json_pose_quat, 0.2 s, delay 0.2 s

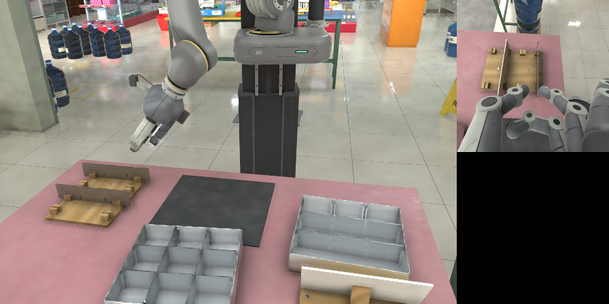R 437 -338 943, -11 -59 -80, -99 17 1, 18, tips 0 -19 176, 30 123 159, 0 22 178, -30 -25 119. Camera 1329 -22 1350, -89 -9 -44, -8 100 -4
{"arm": {"position": [0.437, -0.338, 0.943], "rotation": [0.246, 0.612, -0.724, 0.201], "gripper": 0.018, "thumb": [0.000, -0.019, 0.176], "index": [0.030, 0.123, 0.159], "middle": [0.000, 0.022, 0.178], "ring": [-0.030, -0.025, 0.119]}}

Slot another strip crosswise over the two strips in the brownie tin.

{"arm": {"position": [0.407, -0.417, 0.906], "rotation": [0.187, 0.630, -0.736, 0.160], "index": [0.030, 0.124, 0.157], "middle": [0.000, 0.022, 0.177]}}
